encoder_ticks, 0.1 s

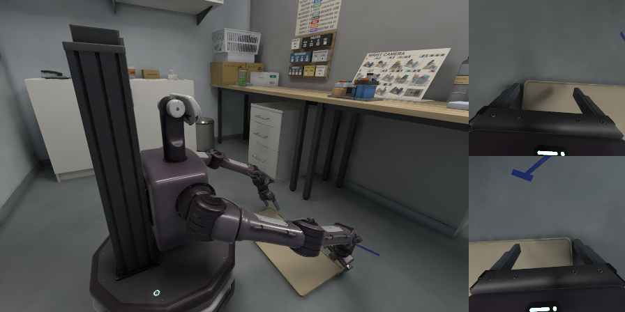R joints 73 26 -104 37 -36 19 -67, 712 -250 54, 39 31 -87, 2 -95 -33, 110. L joints 73 24 -105 37 -35 18 -65, 712 227 52, 38 -32 -87, -3 -94 33, 110. Torso joints 9. Base. Camera -94 -658 868, 46 81 -37, 87 -49 2
2879,2349,859,2468,1644,2260,1289,110,2879,2326,853,2468,1645,2252,1310,110,9,0,0,2048

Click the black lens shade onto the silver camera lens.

2905,2392,864,2542,1612,2231,1297,110,2906,2371,859,2546,1614,2221,1318,110,9,0,0,2048
